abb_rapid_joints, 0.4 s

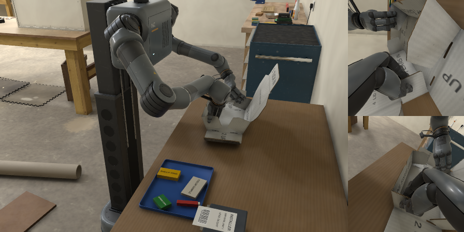R joints 43 41 -76 115 73 -50 -18, 338 52 65, -20 -2 -98, -9 100 0, 0, tips 16 38 123, 24 51 125, 6 51 123, -13 49 120. L joints -30 46 -3 124 77 -37 -105, 427 298 67, 70 5 -71, -7 100 0, 0, tips 17 -37 123, 24 -51 125, 6 -51 124, -13 -49 121. Torso joints 729. Base. Camera 660 -1161 741, -34 82 -47, 93 37 -2
T_ROB_R: MoveAbsJ [43.4,41.0,-76.3,114.9,73.3,-49.8,-18.4], vmax, fine, tool0;
T_ROB_R: g_MoveTo 0.0;
T_ROB_R: Set_thumb [16.5,37.7,123.1];
T_ROB_R: Set_index [23.8,51.3,124.8];
T_ROB_R: Set_middle [5.6,50.8,123.2];
T_ROB_R: Set_ring [-12.8,49.1,120.3];
T_ROB_L: MoveAbsJ [-30.2,46.4,-2.9,123.6,76.8,-37.0,-105.2], vmax, fine, tool0;
T_ROB_L: g_MoveTo 0.0;
T_ROB_L: Set_thumb [17.0,-37.4,123.3];
T_ROB_L: Set_index [23.8,-51.2,125.0];
T_ROB_L: Set_middle [5.6,-50.6,124.0];
T_ROB_L: Set_ring [-12.7,-48.8,121.0];
Set_torso [729.0];
Set_base [0.0,0.0,0.0];

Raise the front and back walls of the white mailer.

T_ROB_R: MoveAbsJ [46.0,33.2,-71.5,96.4,97.5,-59.8,-29.9], vmax, fine, tool0;
T_ROB_R: Set_thumb [21.7,69.6,107.1];
T_ROB_R: Set_index [22.0,29.8,114.0];
T_ROB_R: Set_middle [5.6,46.5,121.7];
T_ROB_R: Set_ring [-12.7,45.9,119.0];
T_ROB_L: MoveAbsJ [-36.6,37.2,0.2,120.2,96.3,-30.8,-142.9], vmax, fine, tool0;
T_ROB_L: Set_thumb [21.8,-68.8,107.6];
T_ROB_L: Set_index [21.8,-30.1,114.6];
T_ROB_L: Set_middle [5.6,-45.7,121.0];
T_ROB_L: Set_ring [-12.7,-42.9,118.1];
